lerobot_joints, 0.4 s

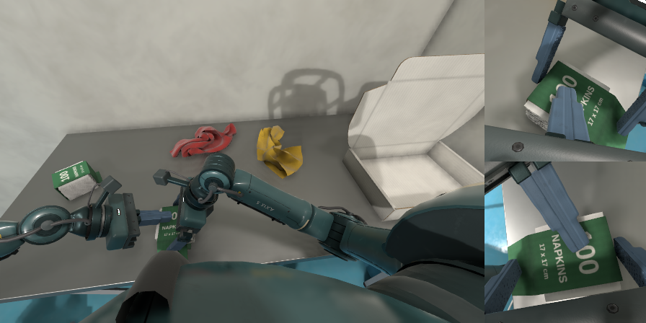R joints 28 14 -48 113 -135 86 -16, 371 55 859, 10 56 -82, 98 -21 -2, 110. L joints 82 56 -113 117 -67 18 -49, 390 73 874, 13 -79 -60, -99 -17 1, 0. Torso joints 386. Base. Camera 105 -27 1315, 65 -23 -72, -33 -94 0
{"right_j1.pos": 27.8, "right_j2.pos": 13.9, "right_j3.pos": -47.5, "right_j4.pos": 113.5, "right_j5.pos": -134.6, "right_j6.pos": 86.1, "right_j7.pos": -15.5, "right_grip.pos": 100, "left_j1.pos": 82.0, "left_j2.pos": 56.3, "left_j3.pos": -113.4, "left_j4.pos": 117.1, "left_j5.pos": -66.9, "left_j6.pos": 17.7, "left_j7.pos": -49.2, "left_grip.pos": 0, "t1.pos": 385.8, "forward.pos": 0.0, "left.pos": 0.0, "turn_left.pos": 0.0}

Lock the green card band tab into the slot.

{"right_j1.pos": 25.8, "right_j2.pos": 15.4, "right_j3.pos": -50.7, "right_j4.pos": 114.5, "right_j5.pos": -141.1, "right_j6.pos": 81.8, "right_j7.pos": -16.9, "right_grip.pos": 100, "left_j1.pos": 83.3, "left_j2.pos": 56.4, "left_j3.pos": -113.8, "left_j4.pos": 117.6, "left_j5.pos": -67.3, "left_j6.pos": 18.2, "left_j7.pos": -47.8, "left_grip.pos": 0, "t1.pos": 385.6, "forward.pos": 0.0, "left.pos": 0.0, "turn_left.pos": 0.0}
